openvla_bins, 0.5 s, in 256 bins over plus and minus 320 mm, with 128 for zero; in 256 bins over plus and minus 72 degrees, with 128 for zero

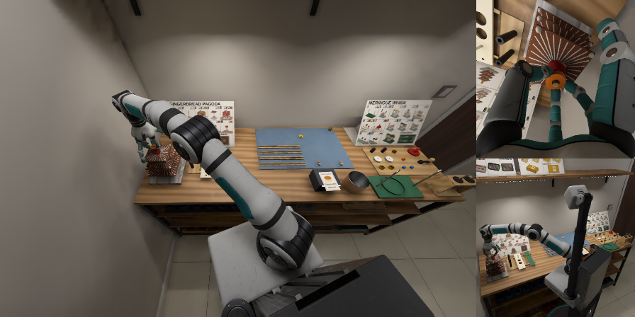R -427 -63 801, -2 60 80, -88 -40 28, 29, tips 0 -22 146, 89 -29 145, 13 18 146, -13 18 147, -89 -29 145. Base. Camera 1685, 0 -62 -78

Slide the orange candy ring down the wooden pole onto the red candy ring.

128 131 132 128 128 128 23 128 128 128 128 128 128 128 128 128 129 128 128 128 128 128 128 128 128
